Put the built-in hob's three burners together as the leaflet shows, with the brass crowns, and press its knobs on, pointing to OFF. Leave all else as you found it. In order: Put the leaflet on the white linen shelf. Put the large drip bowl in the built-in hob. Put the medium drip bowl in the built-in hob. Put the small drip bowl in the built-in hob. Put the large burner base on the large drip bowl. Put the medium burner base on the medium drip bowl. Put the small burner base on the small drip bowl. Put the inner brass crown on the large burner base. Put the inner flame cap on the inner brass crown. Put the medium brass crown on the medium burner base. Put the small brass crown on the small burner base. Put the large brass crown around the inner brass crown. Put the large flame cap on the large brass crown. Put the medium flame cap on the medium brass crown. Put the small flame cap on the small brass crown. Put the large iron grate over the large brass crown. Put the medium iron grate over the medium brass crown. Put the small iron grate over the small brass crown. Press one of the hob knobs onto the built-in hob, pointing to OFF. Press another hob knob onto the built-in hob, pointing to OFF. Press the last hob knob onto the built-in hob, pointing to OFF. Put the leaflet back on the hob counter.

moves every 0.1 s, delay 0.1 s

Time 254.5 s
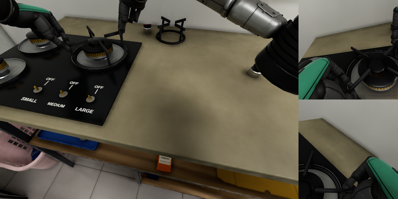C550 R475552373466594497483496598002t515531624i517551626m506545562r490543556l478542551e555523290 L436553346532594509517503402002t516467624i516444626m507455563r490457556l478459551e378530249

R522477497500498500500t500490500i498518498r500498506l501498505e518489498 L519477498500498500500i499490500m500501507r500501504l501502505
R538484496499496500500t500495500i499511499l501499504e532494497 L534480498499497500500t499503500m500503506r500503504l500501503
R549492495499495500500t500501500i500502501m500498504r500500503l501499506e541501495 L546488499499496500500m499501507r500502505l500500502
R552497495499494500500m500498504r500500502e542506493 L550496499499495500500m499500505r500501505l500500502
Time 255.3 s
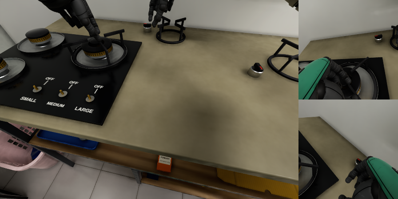C550 R509544369467594492471498596015t515525624i515568626m506542572r490540564l478539559e583524284 L468544345532594510527501404014t515474625i515433626m506457573r490460565l479461558e394525269

R551499495499495500500 L551499497499495499500m500500501l500500502
R548500495499495499500m500501501 L550500498499496500500l500500501e536493524
R538499496499495499500 L549500498500496500500e537491521
R527499497 L546499498500496500500e538492518
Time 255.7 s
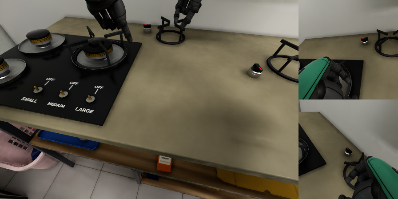C550 R530544367469594489465499594015t515525624i515568626m507543574r490540566l479539559e593526279 L489544344531594510534499406014t515474625i515433626m506457574r490460566l479461559e410522280

R514499498 L536499498500497500500e531494513
R505499499500499500500 L525499498500498499500
R500500500 L513500499
L504499500500499500500
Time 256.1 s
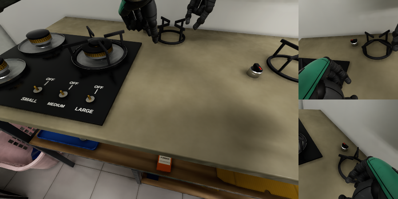C550 R535544367469594488462500593015t515525624i515568626m507544574r490540566l479539559e594526279 L503544344531594512538499407014t515474625i515433626m506457574r490460566l479461559e420520284

hold
hold
B500499499
B500492496
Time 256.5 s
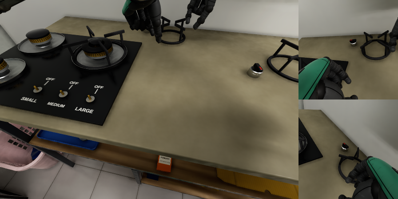C550 R535544367469594488462500593015t515525624i515568626m507544574r490540566l479539559e595526279 L504544344531594512538499408014t515474625i515433626m506457574r490460566l479461559e421520284

B499478489
B498463481
B497452475
B497447473
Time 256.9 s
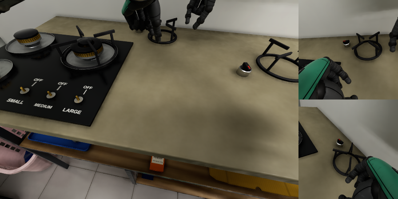C550 R535544367469594487462500593015t515525624i515568626m507544574r490540566l479539559e599526277 L504544344531594512538499408014t515474625i515433626m506457574r490460566l479461559e425520285

B498450474
B498458478
B498471484
B499486492
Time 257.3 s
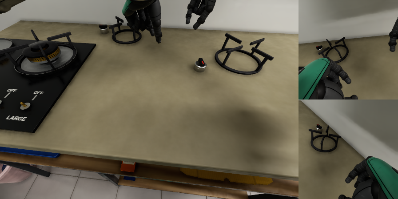C550 R535544367468594488462500593015t515525624i515568626m507544574r490540566l479539559e595526278 L504544344530595512538499408014t515474625i515433626m506457574r490460566l479461559e421520284

B501491494
B502481490
B503464482
B503451475
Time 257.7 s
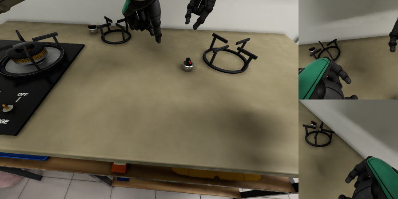C550 R535544367470595488462500592015t515525624i515568626m507544574r490540566l479539559e600526278 L504544344532594512538499408014t515474625i515433626m506457574r490460566l479461559e426520285

B504445472
B504447473
B503456478
B502470484
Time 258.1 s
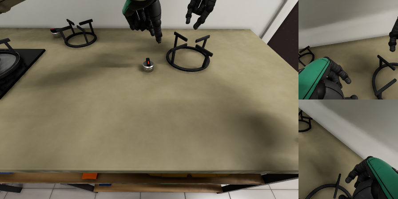C550 R535544367468594488462500593015t515525624i515568626m507544574r490540566l479539559e596526278 L504544344531594512538499408014t515474625i515433626m506457574r490460566l479461559e422520285

B501486492
hold
hold
hold
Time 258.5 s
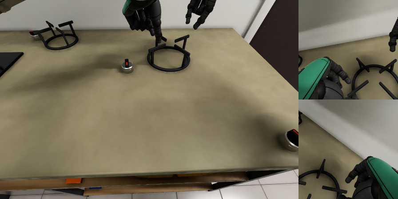C550 R535544367469594488462500593015t515525624i515568626m507544574r490540566l479539559e595526279 L504544344531594512538499408014t515474625i515433626m506457574r490460566l479461559e421520284

hold
hold
hold
hold
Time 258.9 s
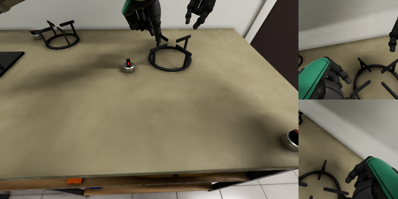C550 R535544367469594488462500593015t515525624i515568626m507544574r490540566l479539559e594526279 L504544344531594512538499408014t515474625i515433626m506457574r490460566l479461559e420520284

hold
hold
R500506502 L500506502
R500513505 L498513505
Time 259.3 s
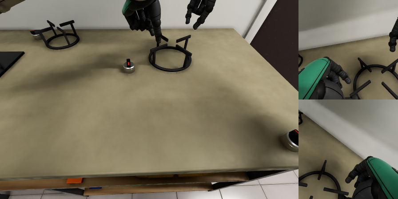C550 R535544367469594488462500593015t515525624i515568626m507544574r490540566l479539559e594527279 L504544344531594512538499408014t515474625i515433626m506457574r490460566l479461559e421521284

R499520505 L498520506
R499522504t500502500i500496500 L499523504t500496500i500503500
R500521502t500504500i500494500 L500521501t500494500i500505500
R500516500i500494500 L500515500t500494500i500506500
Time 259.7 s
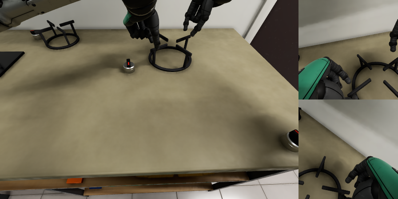C550 R535553369469594487462500593013t516526624i515566626m507544574r490540566l479539559e594530279 L503553346531594512538499408012t515472625i515434626m506457574r490460566l479461559e420525284

R500509499t499504500i500494500 L500509499t500494500i500506500
Rt499504500i500494500 Lt500495500i501506500
Ri501494500 Lt500495500i501506500
Rt500504500i501493500 Lt500494500i501506500
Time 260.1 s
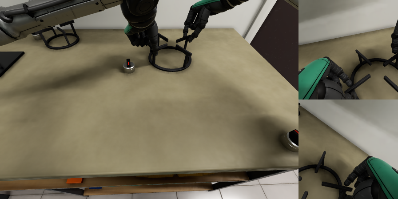C550 R535556369469594488462500593005t515531624i516559626m507544574r490540566l479539559e595532279 L503556346531594512538499408001t515465625i516441626m506457574r490460566l479461559e419527284

Rt500504500i501494499 Lt500499500i501506500
Rt500504500i500494499 Lt500498499i500505499
Rt500504500i500498499 Lt501488495i502511495m500500499r500500499l500500499
Rt501504499i501495498 Lt502476490i503520490m500500497r500500497l501500497
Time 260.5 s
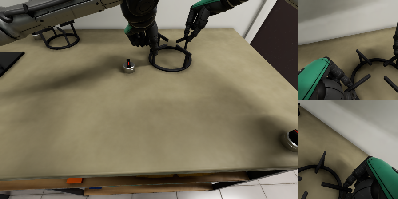C550 R535556369469594488462500593000t515535624i516553626m507544574r490540566l479539559e595532279 L503556346531594512538499408000t515464625i516446626m506457574r490460566l479461559e419527284

Rt502514495i503485494m500500498r500500498l500500498 Lt503469486i505526486
Rt503524490i505475488m500500497r500500497 Lt503471487m500500497r500500497l501499497
Rt503527488i505473486m500500497l501500497 Lt502472488m500500497r500500497l501499498
Rm500500497r500500497 Lm500500497l500500498
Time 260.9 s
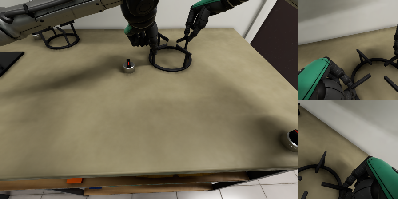C550 R535556369469594487462500593000t515537624i517551625m507544572r490540563l478539558e595532278 L503557346531594512538499408000t516461624i517446625m506457571r490460563l479460556e419527284

R500498499t504527488m500500497r500500497l501501498 Lm500500497r500500497l500500498
R500496499m500500497l501501498 L500496500
R500493500m500500497r500500497l500500498 L500493500t503473487m500500497r500499497l500499498
R500490500m500500497l500500498 L500490499
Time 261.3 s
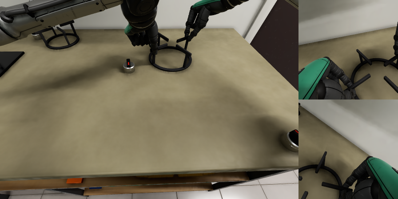C550 R535555369469594487462500593000t514537624i517551625m507544568r490540560l479540555e594531278 L503555346531594512538499408000t516461624i517446625m506457567r490460559l479460553e420526284

R500486499 L499487499m500500497r500499498l500499498
R500476499m500500497r500501498l500501498 L499476499e501487499
R499466499 L499465499i505527486m500499498r500499498l500499499e503481499
R494457498 L495457497e502480498
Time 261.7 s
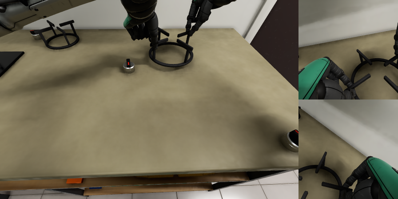C550 R535548369469594487462500593000t514537624i517551625m507544565r490541558l479541553e593527279 L503548346531594512538499408000t516461624i517446625m506456564r490459557l478459552e420521284

R487456496500499500500t505526488m500501498r499501499l500501499 L488456494500499500500e497482496
R473466494500498500500 L474466491500498500500m500499499r499498499e482488491
R459481491500497499500 L461480487500497500500e470496487
R451492490500496499500r500501499l500500499 L454492486500496500500e464503484
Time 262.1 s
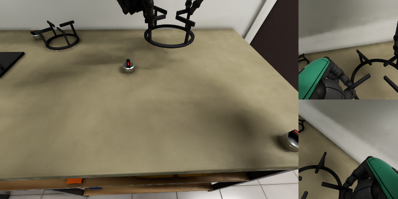C550 R526533367469594487461500592000t515537624i517551625m507545563r490542557l478542552e585520283 L495533343531594513540499408000t516461624i517446625m506455563r490457556l478458551e414516281

R450496490500495500500 L453497485500496500500e463504481
R450499490500496500500 L453499485500496500500e463505478
R451499490500496500500 L453498485500496500500e465506476
R450498489500496500500 L453498484499496500500e468506475
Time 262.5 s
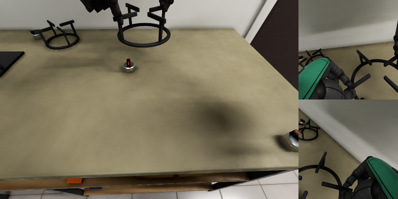C550 R505532363471594485455500589000t515537624i517551625m507545562r490542556l478542551e576519286 L475532337530594515546500411000t516461624i517446625m506455563r490457556l478458551e398519271

R450499489500496500500 L453500484499496500500e469505472
R450499490500496500500 L453500485500496500500
R450498490500496501500 L454499485500496501500
R451499490500496501500e466494502 L454498485499496501500
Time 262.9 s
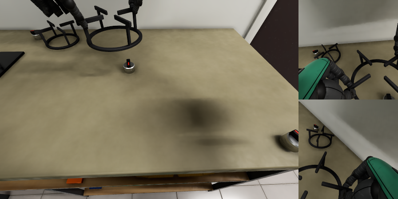C550 R483532359472594483449501586000t515537624i517551625m507545562r490542556l478542551e562517289 L455532331529594517552500414000t516461624i517446625m506455563r490457556l478458551e385522259

R453499490500496500500e464493500 L456498485499497500500
R460499491500497500500e469494498 L463499488500497500500
R470499494501498500500 L472499491
R485498497 L485498495500499501500
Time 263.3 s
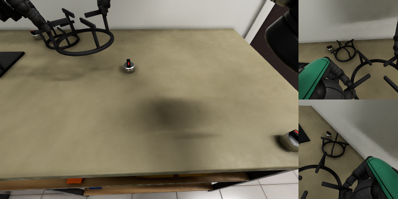C550 R464532355473594481445501583000t515537624i517551625m507545562r490542556l478542551e549514289 L438532326528594518556499417000t516461624i517446625m506455563r490457556l478458551e378524246

hold
hold
R502499500 Lt501474488
B500503500
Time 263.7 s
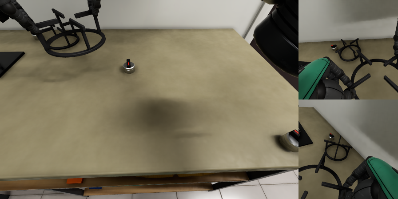C550 R462532355473594481444500583000t515537624i517551625m507545562r490542556l478542551e547514289 L435532325527594518556500417000t516461624i517446625m506455563r490457556l478458551e377524245

B500508500
B500515500
B501521500
B501527499
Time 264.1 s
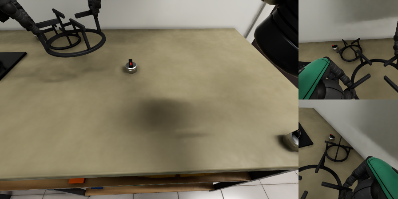C550 R462532355472594481444500583000t515537624i517551625m507545562r490542556l478542551e546514289 L435532326527595518556500417000t516461624i517446625m506455563r490457556l478458551e375524246

B501532499
B500537499
B500542500
B501547500
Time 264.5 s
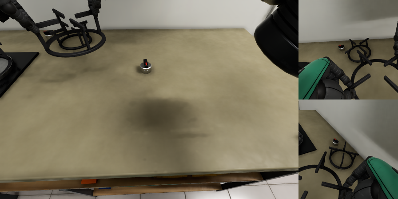C550 R462532355472594481444500583000t515537624i517551625m507545562r490542556l478542551e545514289 L435532326527595518556500417000t516461624i517446625m506455563r490457556l478458551e374524245

B501551499
B501555499
B501558499
B501561499
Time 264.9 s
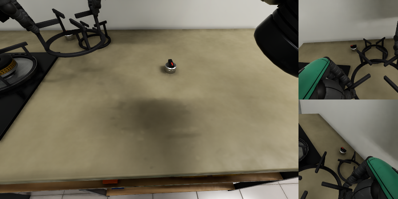C550 R462532355472594481444500583000t515537624i517551625m507545562r490542556l478542551e544514289 L435532326527595518556500417000t516461624i517446625m506455563r490457556l478458551e374524245

B501564499
B502566499
B502567499
B501568499
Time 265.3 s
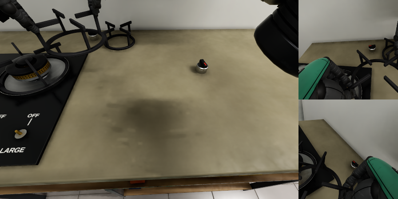C550 R462532355473594482444500583000t515537624i517551625m507545562r490542556l478542551e544514289 L435532326527594518556500417000t516461624i517446625m506455563r490457556l478458551e373524246

B501568499
B501568499
B501568500
L500499499 B501566499
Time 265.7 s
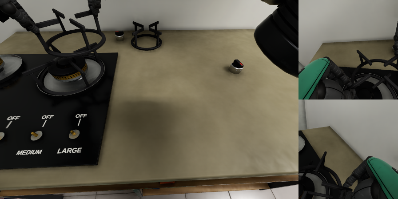C550 R462532355473594481444500583000t515537624i517551625m507545562r490542556l478542551e544514289 L435532326527594518556500417000t516461624i517446625m506455563r490457556l478458551e373524245

B501564499
L501498499500500500500 B501562499
B501559499
B501556499
